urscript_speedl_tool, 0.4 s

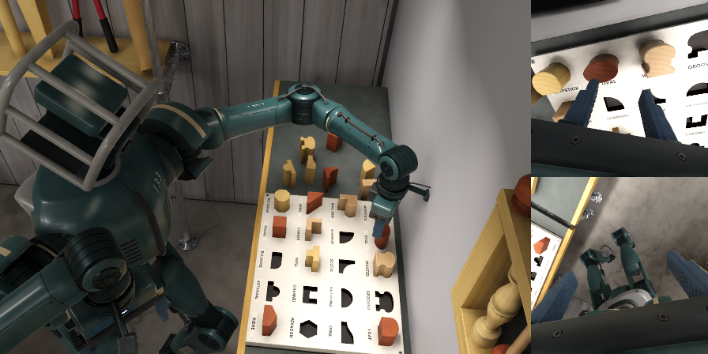R -204 757 361, 0 100 0, -77 0 -63, 110. L 282 999 758, 1 100 -1, -50 -1 -87, 50. Base. Camera 1124, 0 74 67, 100 -1 0

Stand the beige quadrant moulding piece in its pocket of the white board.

speedl(in_tool([0.000, 0.000, 0.000, 0.00, 0.00, 0.00]), a=5) # right
rq_move(0) # right
speedl(in_tool([-0.113, -0.217, 0.002, 0.00, 0.00, 0.46]), a=5) # left
rq_move(139) # left
set_base([0.000, 0.000, 0.000])
